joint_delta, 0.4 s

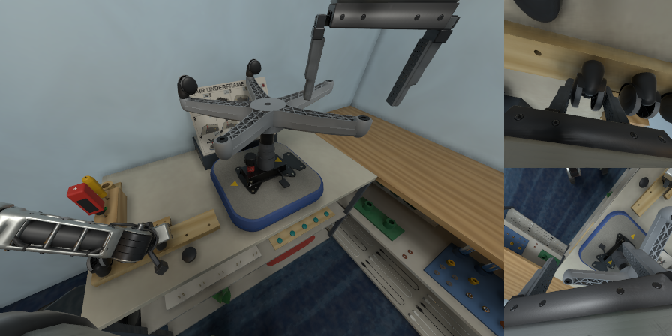R joints 134 25 -102 90 -50 98 -117, 396 -84 525, 0 0 -100, 0 100 0, 110. L joints 64 71 -124 122 10 -66 128, 311 369 59, 42 33 -85, -61 79 0, 47. Torso joints 477. Base. Head 10 44. Camera 121 14 615, 71 13 -69, 17 -98 0

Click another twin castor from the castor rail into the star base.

L598586563600622464338490 B500500500 E500500
